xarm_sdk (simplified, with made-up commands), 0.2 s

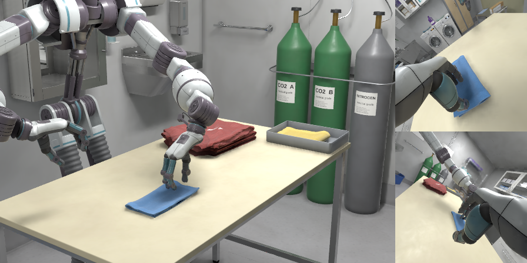R 577 -608 183, 18 46 -87, 30 81 50, 60, tips 21 18 153, 30 98 155, 6 98 155. L 781 -325 47, 0 -2 -100, 1 100 -2, 57, tips 21 -19 153, 30 -97 155, 6 -97 155. Base. Camera 1875 -1729 764, -56 78 -29, 81 58 0
right.set_servo_cartesian([576.6, -608.4, 183.5, 150.2, 0.2, 159.7])
right.set_gripper_position(428)
right.move_thumb(21.0, 17.7, 153.3)
right.move_index(30.1, 97.8, 154.5)
right.move_middle(5.7, 98.1, 154.6)
left.set_servo_cartesian([780.8, -325.1, 47.1, -178.8, 0.0, 179.5])
left.set_gripper_position(409)
left.move_thumb(20.8, -19.4, 153.5)
left.move_index(30.1, -96.7, 154.6)
left.move_middle(5.7, -97.4, 154.9)
base.move(0.0, 0.0, 0.0)

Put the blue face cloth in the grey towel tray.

right.set_servo_cartesian([576.5, -608.6, 183.3, 150.2, 0.2, 159.7])
right.set_gripper_position(429)
right.move_thumb(21.2, 18.1, 153.3)
right.move_index(30.0, 98.0, 154.5)
right.move_middle(5.8, 97.5, 154.5)
left.set_servo_cartesian([783.4, -313.4, 47.1, -178.8, 0.0, 180.0])
left.set_gripper_position(411)
left.move_thumb(20.9, -19.2, 153.5)
left.move_index(30.1, -96.8, 154.6)
left.move_middle(5.7, -96.8, 154.9)
base.move(1.0, -1.6, -0.5)
